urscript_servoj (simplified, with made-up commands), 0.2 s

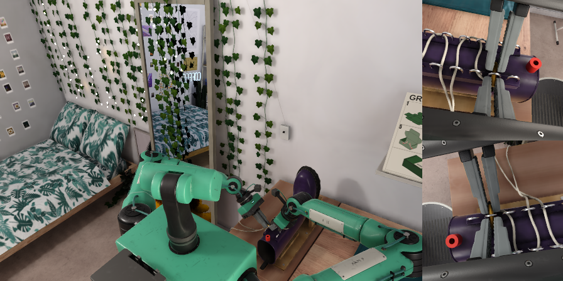R joints 91 32 -103 108 -85 48 -17, 528 13 909, 1 52 -85, 100 -1 0, 6. L joints 84 46 -101 110 -69 36 -43, 528 50 900, 0 -73 -68, -100 1 -1, 6. Torso joints 605. Base. Camera -308 -469 1903, 63 58 -51, 63 -77 -10
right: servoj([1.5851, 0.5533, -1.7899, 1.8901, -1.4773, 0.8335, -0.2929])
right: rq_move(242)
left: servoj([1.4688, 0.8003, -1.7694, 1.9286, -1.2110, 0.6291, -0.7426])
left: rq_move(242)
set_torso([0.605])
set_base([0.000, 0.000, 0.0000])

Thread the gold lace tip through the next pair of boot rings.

right: servoj([1.5861, 0.5529, -1.7890, 1.8904, -1.4769, 0.8333, -0.2920])
right: rq_move(255)
left: servoj([1.4667, 0.7990, -1.7693, 1.9273, -1.2109, 0.6283, -0.7433])
left: rq_move(219)
